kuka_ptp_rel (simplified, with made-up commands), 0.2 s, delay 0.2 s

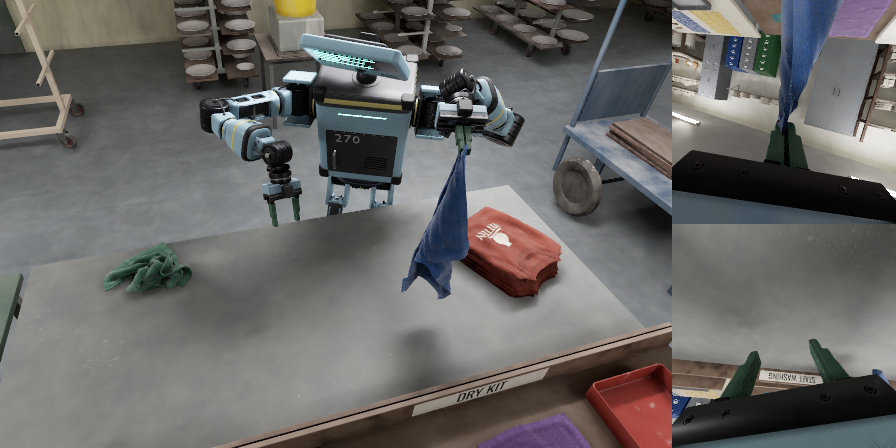R joints 117 48 -97 110 80 -68 20, 534 -182 1061, 39 18 -90, -68 72 -15, 68. L joints 127 39 -67 85 46 -75 46, 660 279 1453, 96 8 -26, -9 100 0, 3. Torso joints 476. Base. Camera 1590 113 2004, -74 -10 -66, -15 99 3

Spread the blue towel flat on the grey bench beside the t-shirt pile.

R: PTP_REL {A1 -0.01, A2 0.12, A3 0.00, A4 0.04, A5 0.01, A6 0.04, A7 -0.07}
L: PTP_REL {A1 0.04, A2 -0.10, A3 -0.02, A4 0.00, A5 -0.04, A6 -0.08, A7 0.05}
L: GRIP(0.4)
SET_base({forward -5.7, left -23.9, turn_left 2.75})
